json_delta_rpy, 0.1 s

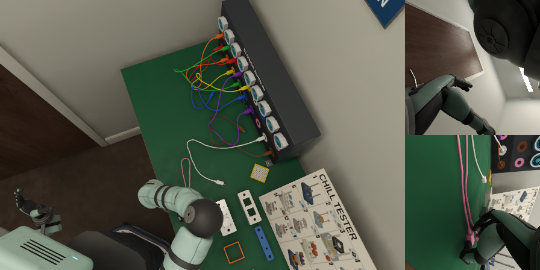R 391 -207 804, -49 -42 -76, 66 -75 0, 14, tips 14 21 91, 14 59 91, 6 36 62. L 238 229 1001, 48 -50 72, -5 -83 -55, 81, tips 13 10 103, 18 -89 104, 3 -90 105. Base. Camera 374 -258 1875, 28 13 -95, 42 -91 0

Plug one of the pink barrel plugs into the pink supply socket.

{}
